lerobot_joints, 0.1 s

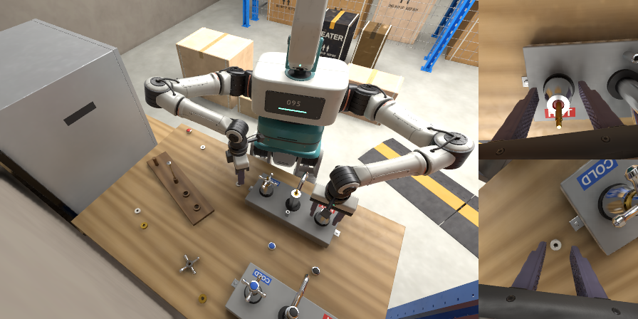R joints 109 45 -109 132 -83 77 145, 321 -155 62, 0 1 -100, 88 48 0, 41. L joints 101 42 -102 108 -80 86 -127, 415 182 67, -7 3 -100, -20 -98 -1, 68. Torso joints 341. Base. Camera 859 17 870, -60 -19 -78, -27 96 -3
{"right_j1.pos": 109.1, "right_j2.pos": 44.6, "right_j3.pos": -109.3, "right_j4.pos": 132.0, "right_j5.pos": -83.4, "right_j6.pos": 76.6, "right_j7.pos": 145.5, "right_grip.pos": 32, "left_j1.pos": 101.4, "left_j2.pos": 42.4, "left_j3.pos": -102.3, "left_j4.pos": 108.4, "left_j5.pos": -80.2, "left_j6.pos": 86.2, "left_j7.pos": -127.1, "left_grip.pos": 53, "t1.pos": 341.2, "forward.pos": 0.0, "left.pos": 0.0, "turn_left.pos": 0.0}

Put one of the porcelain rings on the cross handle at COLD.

{"right_j1.pos": 106.0, "right_j2.pos": 45.3, "right_j3.pos": -111.8, "right_j4.pos": 132.6, "right_j5.pos": -88.6, "right_j6.pos": 74.7, "right_j7.pos": 146.2, "right_grip.pos": 32, "left_j1.pos": 101.4, "left_j2.pos": 42.4, "left_j3.pos": -102.4, "left_j4.pos": 108.4, "left_j5.pos": -80.2, "left_j6.pos": 86.2, "left_j7.pos": -127.1, "left_grip.pos": 53, "t1.pos": 341.2, "forward.pos": 0.0, "left.pos": 0.0, "turn_left.pos": 0.0}
